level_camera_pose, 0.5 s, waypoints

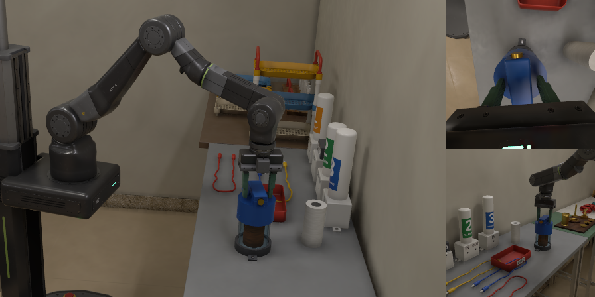R 134 731 1481, 0 100 0, 99 0 12, 58. Camera 1743, 2 38 92, 100 -6 0
R534683620500600500599500512058

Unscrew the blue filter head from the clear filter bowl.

R534683620500600500599500515001
